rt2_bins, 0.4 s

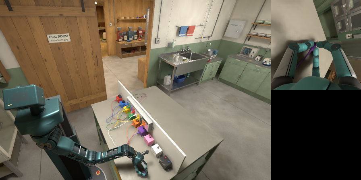R 399 510 893, 80 16 -57, 45 -79 41, 10, tips 0 -15 152, 9 5 150, -13 7 152. Base. Camera 718 201 1943, -71 43 -56, 50 87 3

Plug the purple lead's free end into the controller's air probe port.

0 124 130 159 126 128 135 245 128 128 128 128 128 128 128 128 128 128 128 128
